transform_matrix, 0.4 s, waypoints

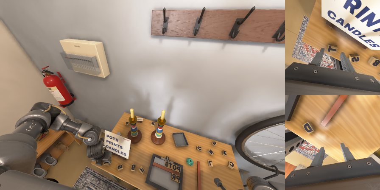R 211 -364 70, -1 0 -100, 68 -74 0, 52. L 290 302 54, 0 0 -100, 15 -99 1, 52. Base. Camera 133 16 822, 75 15 -65, 19 -98 0
right matrix: 0.735 0.678 -0.006 0.211 0.678 -0.735 -0.002 -0.364 -0.006 -0.003 -1.000 0.070; gripper: 0.052
left matrix: 0.989 0.145 0.002 0.290 0.145 -0.989 -0.005 0.302 0.001 0.005 -1.000 0.054; gripper: 0.052
base: 0.000 0.000 0.000

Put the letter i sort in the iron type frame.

right matrix: 0.898 0.440 -0.007 0.171 0.440 -0.898 -0.001 -0.461 -0.007 -0.003 -1.000 0.071
